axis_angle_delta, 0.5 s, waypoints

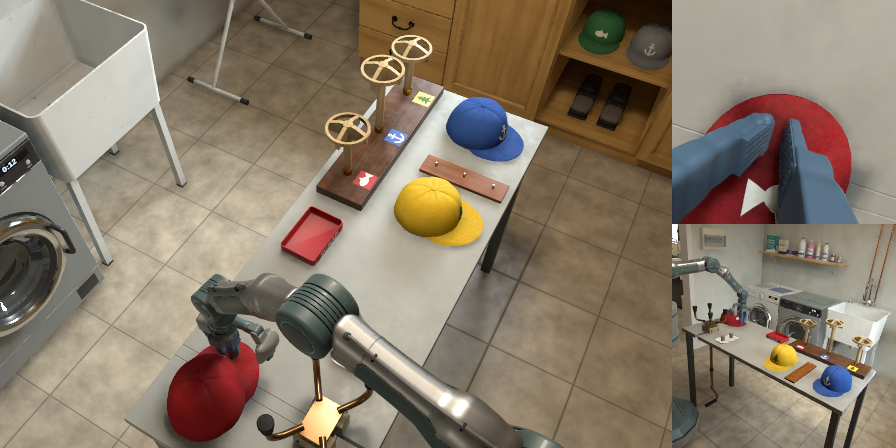R 721 39 24, -1 0 -100, -96 -29 1, 11. Base. Camera 76 376 1422, 41 -45 -80, -75 -67 0

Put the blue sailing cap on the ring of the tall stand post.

position: 0.1 -2.5 -0.4; rotation: -0.01 0.04 -1.00 3.5
base: 0.0 0.0 0.0
